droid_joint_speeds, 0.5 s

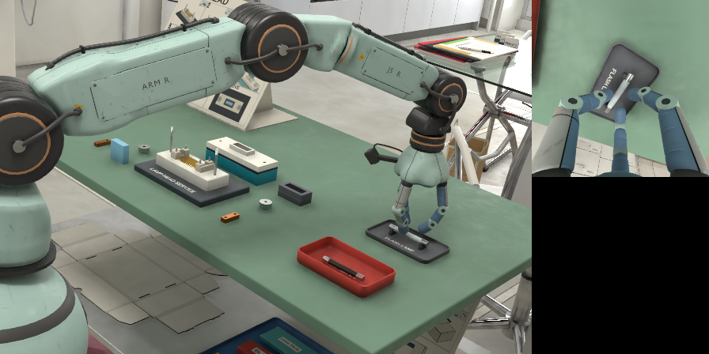R joints 19 58 44 3 69 -19, 628 -221 19, 1 0 -100, 100 -1 1, 26, tips 0 -21 147, 18 10 147, -18 10 147. Torso joints 230. Base. Camera -503 -867 629, 68 61 -40, 70 -71 10

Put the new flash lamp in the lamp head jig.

[0.00, 0.04, -0.01, 0.00, -0.03, 0.00, 1.00, 0.000, 0.014, 0.000, -0.017, -0.010, 0.000, 0.017, -0.010, 0.000, 0.000, 0.000, 0.000, 0.000]
